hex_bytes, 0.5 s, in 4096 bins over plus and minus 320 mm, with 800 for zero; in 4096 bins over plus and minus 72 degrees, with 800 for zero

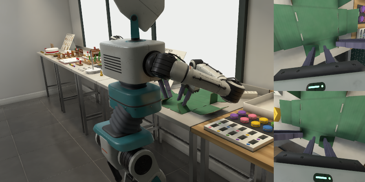R 231 526 1416, -25 90 37, 49 45 -75, 36. L 162 527 1518, 25 89 -38, 49 -45 -75, 36. Base. Camera 582, -2 30 95, 100 6 0

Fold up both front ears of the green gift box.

7FD7D78267FA7F6805B7680282A824812800801B7B800800800
